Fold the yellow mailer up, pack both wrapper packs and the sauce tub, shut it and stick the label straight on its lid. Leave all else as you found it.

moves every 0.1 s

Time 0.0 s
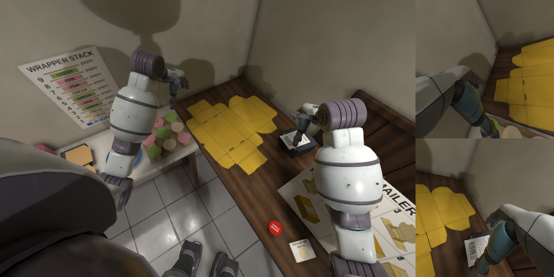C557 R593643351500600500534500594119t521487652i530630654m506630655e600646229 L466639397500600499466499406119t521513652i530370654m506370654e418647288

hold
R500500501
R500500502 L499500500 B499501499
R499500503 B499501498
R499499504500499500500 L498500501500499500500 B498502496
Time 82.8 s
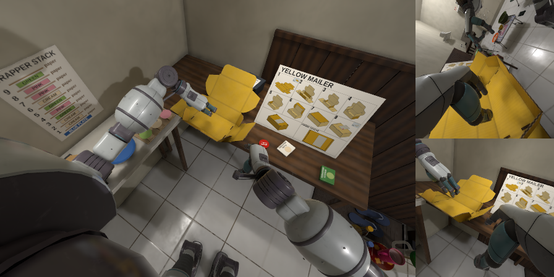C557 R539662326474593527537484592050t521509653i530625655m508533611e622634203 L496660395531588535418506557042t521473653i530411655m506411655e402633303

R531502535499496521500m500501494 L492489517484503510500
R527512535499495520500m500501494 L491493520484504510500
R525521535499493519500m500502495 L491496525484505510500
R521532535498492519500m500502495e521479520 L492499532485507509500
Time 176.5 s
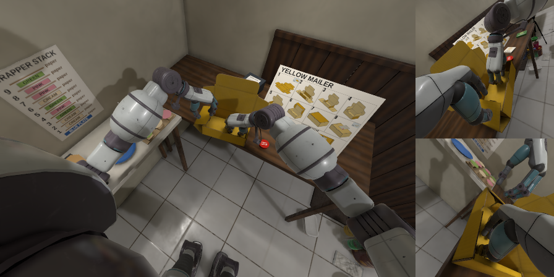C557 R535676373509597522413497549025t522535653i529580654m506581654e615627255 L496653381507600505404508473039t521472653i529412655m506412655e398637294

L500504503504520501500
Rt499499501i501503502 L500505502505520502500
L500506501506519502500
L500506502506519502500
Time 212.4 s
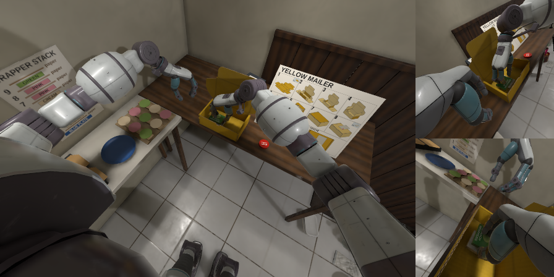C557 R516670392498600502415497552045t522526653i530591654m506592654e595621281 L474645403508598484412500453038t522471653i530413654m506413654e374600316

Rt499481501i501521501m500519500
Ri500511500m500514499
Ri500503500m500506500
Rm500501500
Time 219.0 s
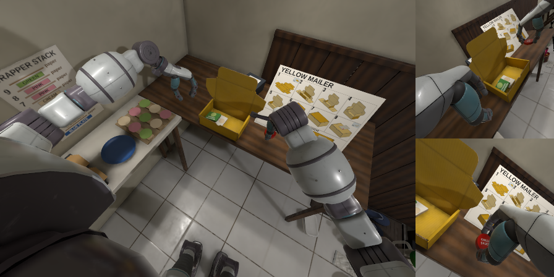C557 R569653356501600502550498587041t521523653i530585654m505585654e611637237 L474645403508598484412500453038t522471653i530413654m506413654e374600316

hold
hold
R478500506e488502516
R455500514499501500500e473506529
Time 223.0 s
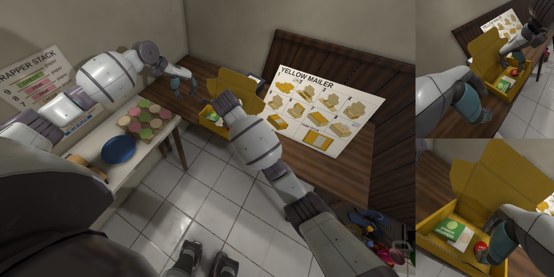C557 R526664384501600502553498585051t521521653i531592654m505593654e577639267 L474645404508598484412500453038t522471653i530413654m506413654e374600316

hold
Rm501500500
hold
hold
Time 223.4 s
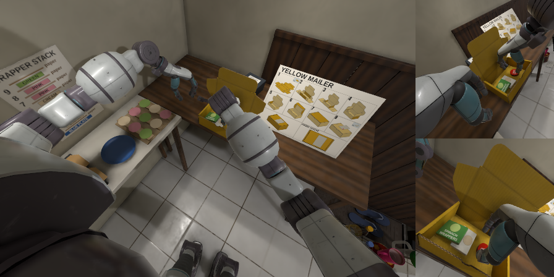C557 R524663384501600501553498585050t521522653i530592654m506593654e575639269 L474645403508598484412500453038t522471653i530413654m506413654e374600316

hold
R499500500
R495500504t500504500i500497500m500496500
R488500510t500507500i500494500m500493500
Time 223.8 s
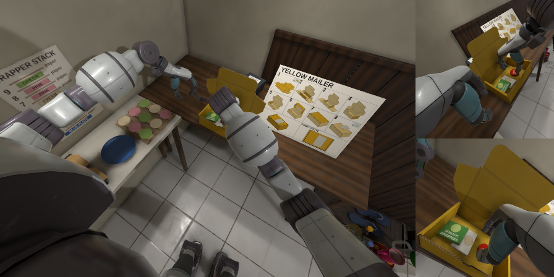C557 R523663385501600501553498585046t521524653i530591654m506591654e574639269 L474645403508598484412500453038t522471653i530413654m506413654e374600316

R482500514t500510500i500491500m500490500
R479501515t500511500i500490500m500490500
R479503514t500511500i500489500m500489500
R480506512t500509500i500494500m500495500
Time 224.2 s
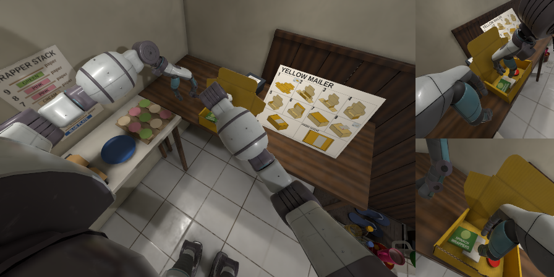C557 R515663391501600501553499585020t521537653i530578654m506578655e567637275 L474645403508598484412500453038t522471653i530413654m506413654e374600316

R484509509t500503500i500496500m500495500e488497508
R491512504i500499500m500499500e495499503
R497510502t500502499i500497500m500498500
R500506500t500501500i500499500m500498500
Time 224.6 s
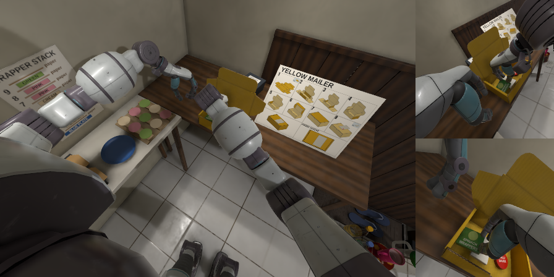C557 R512667393501600501553498585015t522540653i530575654m506576655e564636277 L474645403508598484412500453038t522471653i530413654m506413654e374600316

Rt500502500m500499500
Rt500506499i500497499m500498499
Rt499500500i501500500m499500500
Rt499500500i500499500
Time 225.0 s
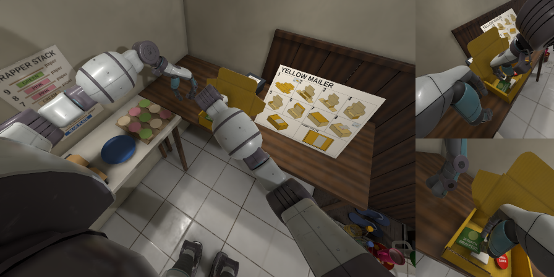C557 R512668393501600501553498585011t521543653i530574654m506574654e564636276 L474645403508598484412500453038t522471653i530413654m506413654e374600316

R500503500t500498501
R500505500
R499507500
R499506501
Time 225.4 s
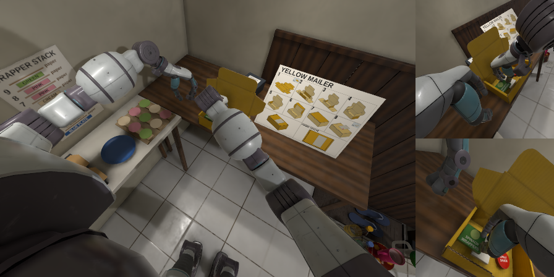C557 R512669393501600501553498585012t521542653i530574654m505574655e564636276 L474645403508598484412500453038t522471653i530413654m506413654e374600316

R499505501
hold
R500505500
Rt502499500
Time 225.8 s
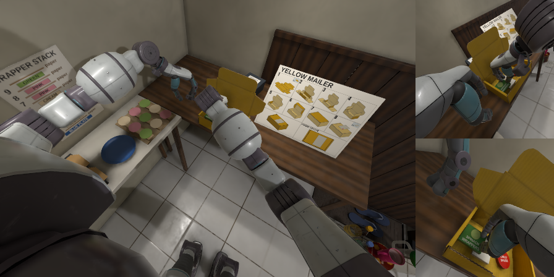C557 R512669393501600501553499585011t520543653i530574654m505574655e563636277 L474645403508598484412500453038t522471653i530413654m506413654e374600316

hold
R501504501499500500500t503498500
R502502501498500501500
R503502500498500501500
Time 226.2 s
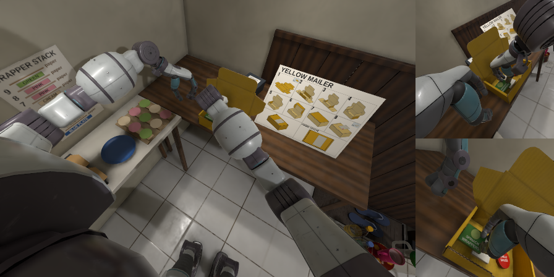C557 R512669393500600499552501585012t522542653i530573654m505574655e563636277 L474645403508598484412500453038t522471653i530413654m506413654e374600316

R505501498
R507501496i500501501
R509501495i500502501
R508501495
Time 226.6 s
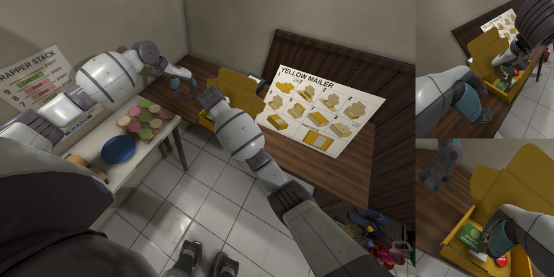C557 R514669392500600499552501585012t523541653i530573655m505574655e565637275 L474645403508598484412500453038t522471653i530413654m506413654e374600316

R508502495t499500501
R506502496t499501500
R504502498499501500500
Rt499501500
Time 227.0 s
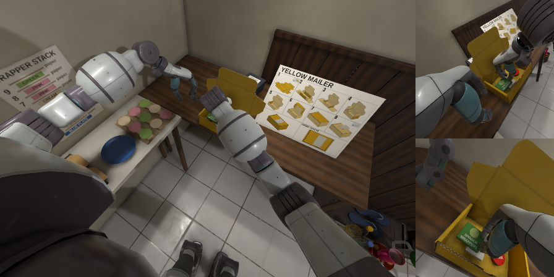C557 R516669390499600499553501585012t522542653i530574655m505574655e567638274 L474645403508598484412500453038t522471653i530413654m506413654e374600316

Rt499500500i501502501
hold
R501502499i501502500
R504502498i500502500
R506502497
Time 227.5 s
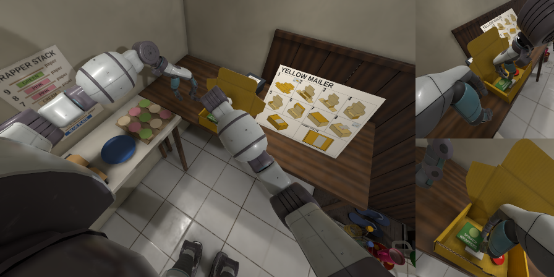C557 R517669390499600499553501585012t521542653i530574655m505574655e567638274 L474645403508598484412500453038t522471653i530413654m506413654e374600316

R508502496
R508502495
R508502494
R507501495
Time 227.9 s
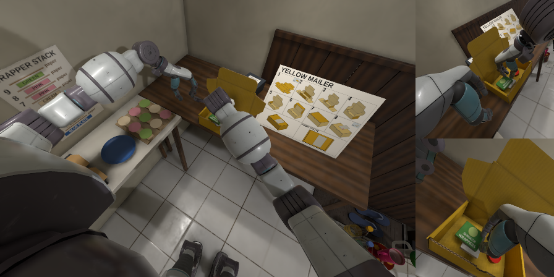C557 R520669388499600499553501585012t521542653i530575655m505574655e569639272 L474645403508598484412500453038t522471653i530413654m506413654e374600316

R505497497
R503490499i499501500e506497503
R502478500i499500500
R502468498i500499500
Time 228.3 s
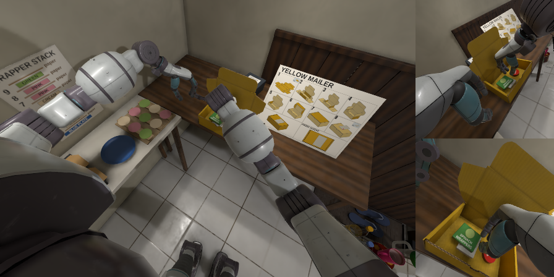C557 R521663387499600499553501585013t521542653i529576655m505574655e571638272 L473644403508598484412500453038t522471653i530413654m506413654e374600316

R499460492501500501500
R497457487503500502500
R497470489i500499500e505498500
hold
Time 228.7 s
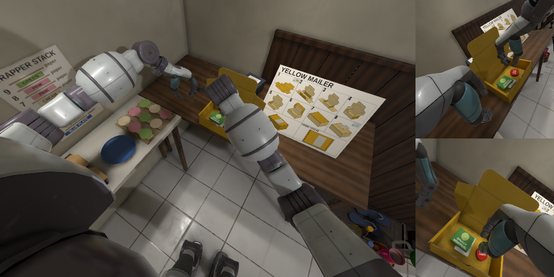C557 R520650384498600502553499585012t521542653i530574655m505574655e573637273 L474644403508598484412500453038t522471653i530413654m506413654e374600316

hold
hold
hold
hold
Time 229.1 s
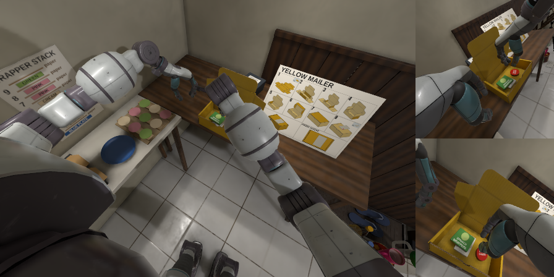C557 R520650384498600502553500585012t521542653i530574655m505574655e573636273 L474645403508598484412500453038t522471653i530413654m506413654e374600316

R499499499
R499500498 L499500498 B502500500
R498500495 L498501495 B505500500
R497501492 L497501492 B508500500
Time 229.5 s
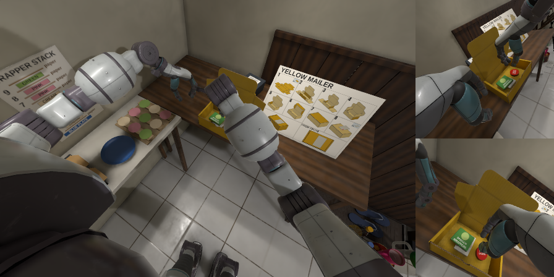C557 R520650383498600502553500585012t521542653i530574655m505574655e573637273 L473645402508598484412500453038t522471653i530413654m506413654e373600315

R496501490 L497501490 B511500500
R496501488 L496500488 B513500500
R496501487 L495501487 B515500500
R495501486 L495501486 B515500500
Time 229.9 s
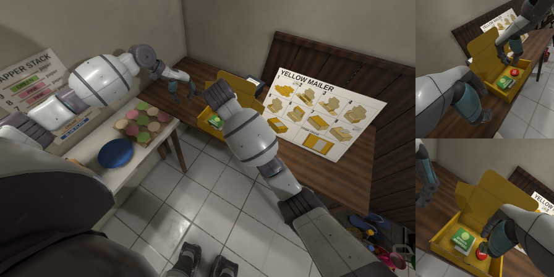C557 R518650377498600502553500585012t521542653i530574655m505574655e572639270 L471645397508598485412500453038t522471653i530413654m506413654e369599312

R495501487 L495501486 B515500500
R496500488500500500500 L495499488 B513500500
R497500490 L496500490 B511500500
R497500492 L497500492 B508500500
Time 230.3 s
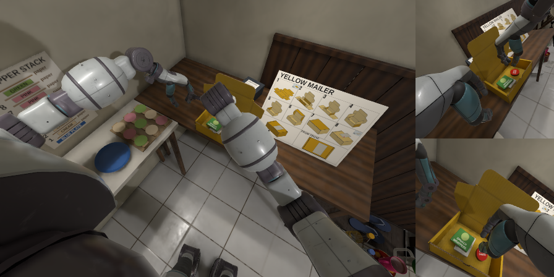C557 R516650373497600502553500585012t521542653i530574655m505574655e572640267 L470645392508598484412500453038t522471653i530413654m506413654e365597308

R497500495 L498500494 B505500500
hold
R500500499
hold
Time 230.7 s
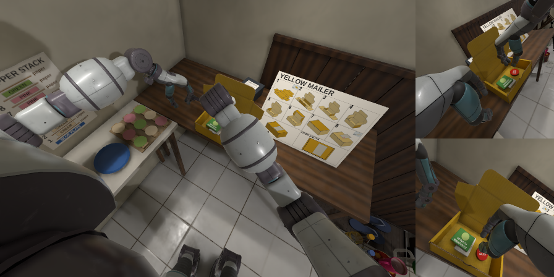C557 R516650372497600502553500585012t521542653i530574655m505574655e572641267 L469645392508598484412500453038t522471653i530413654m506413654e364596308

hold
R500500500
hold
hold
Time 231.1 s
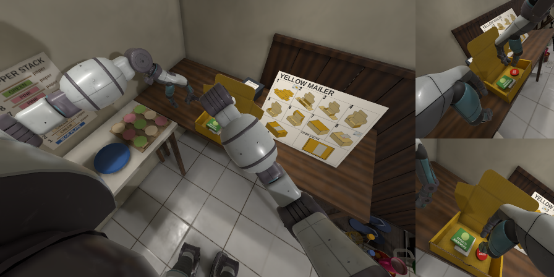C557 R516650372497600502553500585012t521542653i530574655m505574655e572641267 L469645392508598484412500453038t522471653i530413654m506413654e364596308

hold
Re505497503
Re517489510
Re528481516
R501499501e532476519
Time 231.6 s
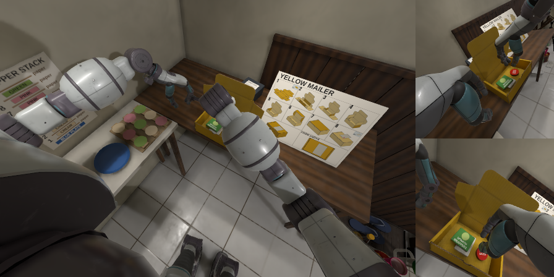C557 R516650372498600502553499585012t521542653i530574655m505574655e578637270 L469645392508598484412500453038t522471653i530413654m506413654e364596308

Re531474519
Re530473519
Re528472519
R500499500e526470519
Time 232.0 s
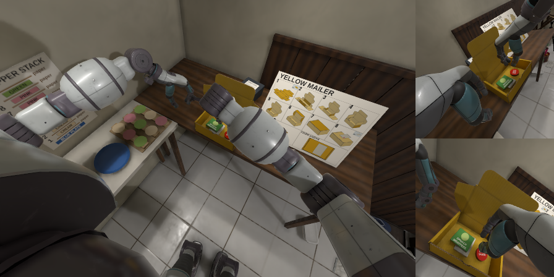C557 R516650372498600502553499585012t521542653i530574655m505574655e590626278 L469645392508598484412500453038t522471653i530413654m506413654e364596308

Re524469520
R500498501500500501500e523467520
Re521467519
Re519465519
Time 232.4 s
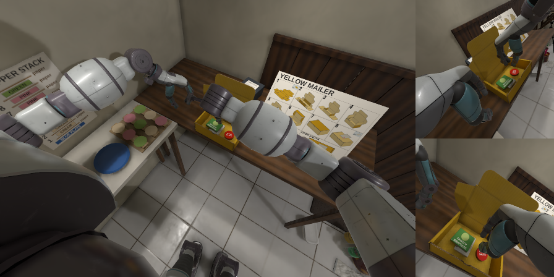C557 R516650372498600502553499585012t521542653i530574655m505574655e599614285 L469645391508598484412500453038t522471653i530413654m506413654e364596308

Re516464519
Re515463518
R500499501e513462518
Re510461518
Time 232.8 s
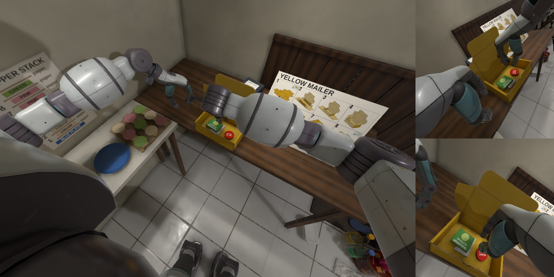C557 R516650372498600502553499585012t521542653i530574655m505574655e605599293 L469645392508598484412500453038t522471653i530413654m506413654e364596308

Re508461518
Re507460518
Re504468514
hold
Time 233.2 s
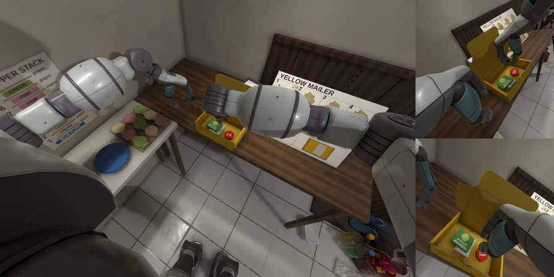C557 R516650372498600502553499585012t521542653i530574655m505574655e608584299 L469645391508598484412500453038t522471653i530413654m506413654e364596308

hold
hold
hold
R501482485502501503500t500499500i500501500m501501500 L494500505494496497500t500503500i500498500m499497500
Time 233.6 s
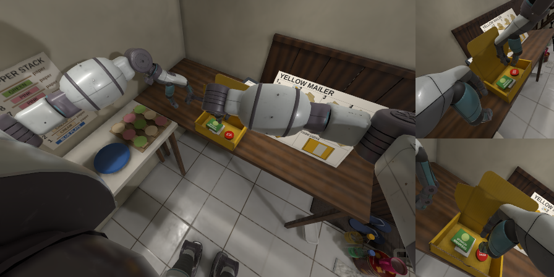C557 R516650372497600502553500585012t521542653i530574655m505574655e608583300 L469645391508598484412500453038t522471653i530413654m506413654e364596308

R501465469504502506500t500495500i500505500m501504500e521493488 L488500510488492493500t500506500i500494500m499494500
R501452464505502508500t500492500i500508500m500508500e526488487 L486500513484490491500t500507500i500494500m500493500
R501449472505502508500t500490500i500510500m500510500e521487490 L488501511484490492500
R501448490504501507500t500489500i500511500m500511500e515484495 L490503511483490493500
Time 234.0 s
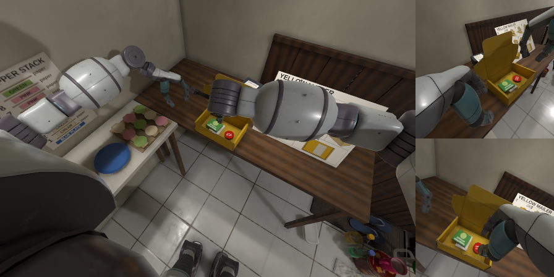C557 R516631360487599510556499583030t521533653i530583655m506584655e617580295 L465645395522591465419498442051t522478653i530407654m506406654e366598309

R501447510503501506500t500489500i500511500m500511500e509480501 L491502513484489493500
R500452529502500505500t500488500i500511500m500511500e501478507 L493502513484489492500
R499461540502500504500t500488500i500511500m500511500e496480510 L493503512483490493500
R499467548502500503500t500488500i500511500m500511500e491482513 L495502511483490493500
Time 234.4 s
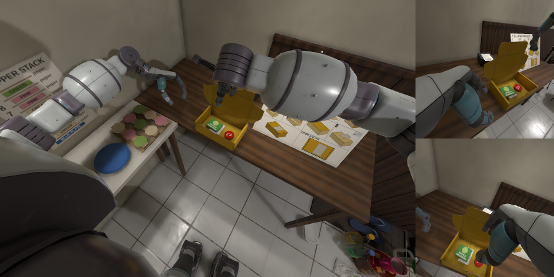C557 R516613372481597513556500583058t521519653i530597655m506598655e618572297 L462645399537578450427491432052t522478653i530406654m506406654e369601310

R499473552502500502500t500489500i500511500m500511500e488484514 L498501512483490494500
R499483555501500502500t500491500i500509500m500509500e484489515 L499503511483490494500
R499493557e481493515 L500502511483490494500
R499507556e479499514 L501502511483490495500
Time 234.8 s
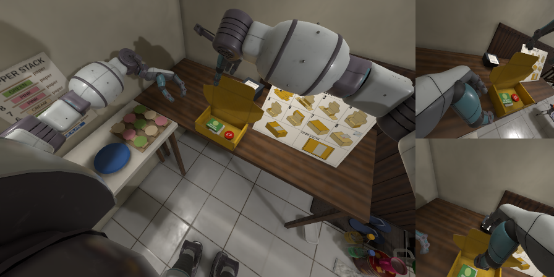C557 R515607394479597513556501583079t521508653i530608655m506608655e612566303 L463645403551560439436479426052t522478653i530406654m506405654e374604313

R499519550e479505512 L502502511483490495500
R499518532 L504503511483490495500
R500508513 L505503512483490496500
L506500512483490496500
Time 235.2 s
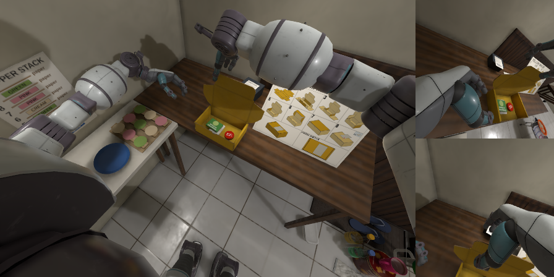C557 R515612405479597513556501583080t521508653i530608655m506608655e606567306 L465645408563541435445465424052t522478653i530406654m506405654e379606315

L508500512483490496500
L512502513483490497500
L518502517482491497500
L526501521482491497500
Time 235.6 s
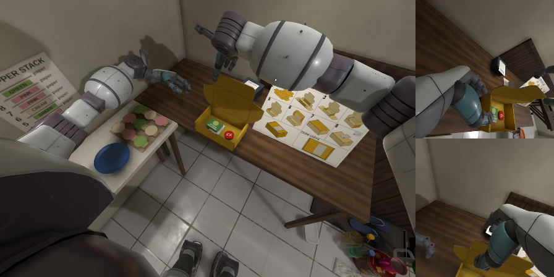C557 R515612405479597514556500583080t521508653i530608655m506608655e606568307 L471644414574522436453449428052t522478653i530406654m506406654e386608320

L533501524482491497500
L539500525482491497500
L538499524483492498500
L526500515489495499500
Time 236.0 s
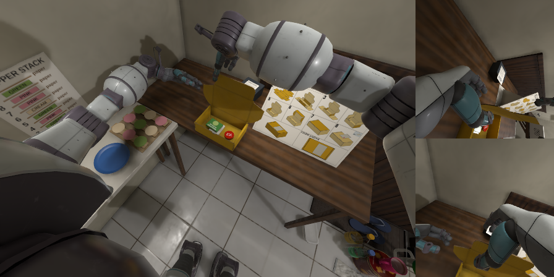C557 R515612405479597514556500583080t521508653i530608655m506608655e605568307 L486644424581503441458434438052t522478653i530406654m506405654e400610328

hold
L500500500
hold
L499499500500500500500
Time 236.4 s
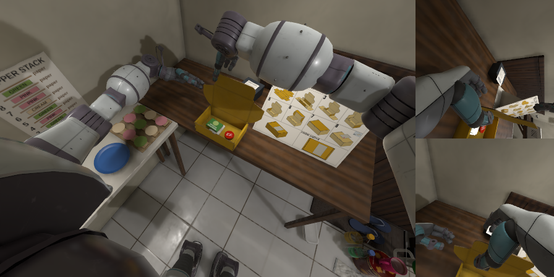C557 R515612405479597514556500583080t521508653i530608655m506608655e606568307 L487643424581503442458433438052t522478653i530406654m506405654e403610329

hold
hold
hold
L518501487e494505492
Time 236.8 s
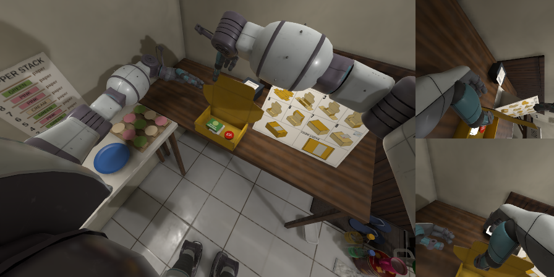C557 R515612405479597514556500583080t521508653i530608655m506608655e606568307 L487644424581503442459433439052t522478653i530406654m506405654e402610329

L535501475e491511486
L547503466
L545502468499499500500
L538502474
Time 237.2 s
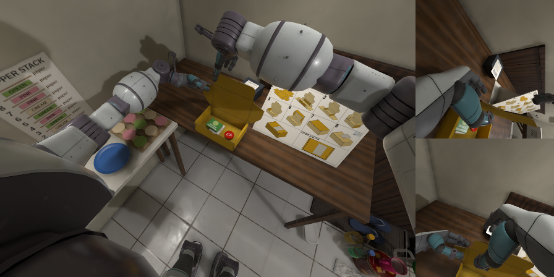C557 R515612405479597514556500583080t521508653i530608655m506608655e606568307 L504644412582503442459432439052t522478653i530406654m506405654e400615324

R500502500 L528502481498499501500
R497509496 L522502487495500503500
R494516491 L518504489492500505500
R492521488 L511504494488500508500
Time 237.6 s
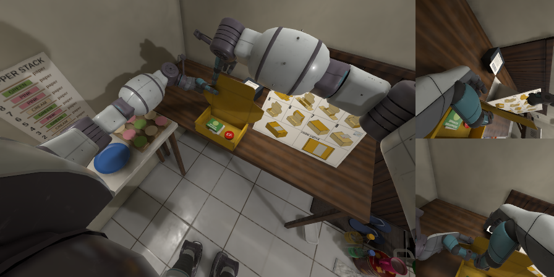C557 R513616402479597514556500583080t521508653i530608655m506608655e606570306 L513646406582502442463426444052t522478653i530406654m506405654e401616323

R493519489 L504504498486500510500
R495513493 L500503500484500511500
L499505499485500510500t499500501
L499503500490501507500
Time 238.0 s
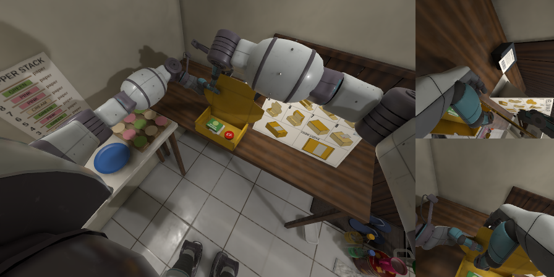C557 R512620400479597514556500583080t521508653i530608655m506608655e605574305 L513647406582502442475411461053t522479653i530406654m506405654e402612327

Le502494506
hold
Lt500499500
L501500500500500499500
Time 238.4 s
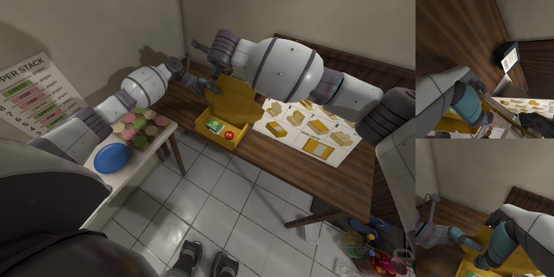C557 R512620400479597514556500583080t521508653i530608655m506608655e605574305 L513647406581502442476410463053t521479654i530406654m506405654e403610329

R498498496e502496500 Lt500498500
R494494490e501495500
R489492484e500497501
R487494481e499500501
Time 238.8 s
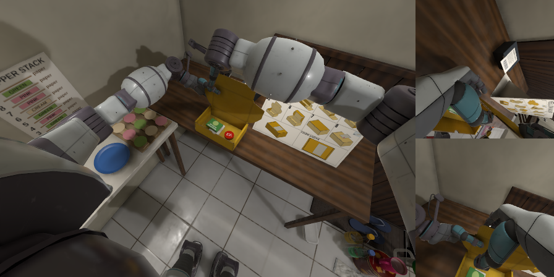C557 R509618396479597515556500583080t521508653i530609655m506609655e605572306 L513647406581502442476411462051t521478654i530406654m506405654e403610329

R486499480501499499500e498502501
R486501481503500498500e497502501
R485505481506500496500
R486509480508500494500i500496500m500498500 Lt504497499
